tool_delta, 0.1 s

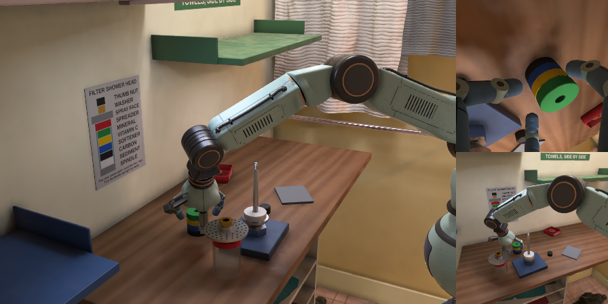R -76 547 1019, -7 91 41, -18 -41 89, 64, tips 0 -20 134, 44 25 147, -44 25 147. Base. Camera 599, 0 34 94, 100 1 0

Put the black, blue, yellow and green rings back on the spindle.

R501500519500500500499t500500500i500500500m500500500 B500500500
